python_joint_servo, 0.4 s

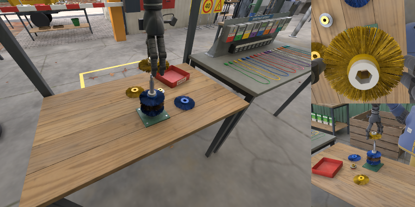R joints 140 21 -113 110 -71 42 -14, 636 -16 307, 0 0 -100, -98 -19 0, 119, tips 0 -71 177, 15 72 178, -15 71 178. Torso joints 464. Camera 138 -6 535, 73 -3 -68, -4 -100 0
arm.servo_j([2.450, 0.366, -1.977, 1.926, -1.232, 0.737, -0.244])
arm.gripper.move(0.119)
arm.move_thumb(0.000, -0.071, 0.177)
arm.move_index(0.015, 0.072, 0.178)
arm.move_middle(-0.015, 0.071, 0.178)
torso.move(0.464)

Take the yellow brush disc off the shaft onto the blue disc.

arm.servo_j([2.489, 0.438, -2.120, 1.922, -1.202, 0.724, -0.374])
arm.gripper.move(0.105)
arm.move_thumb(0.000, -0.048, 0.178)
arm.move_index(0.015, 0.053, 0.179)
arm.move_middle(-0.015, 0.053, 0.180)
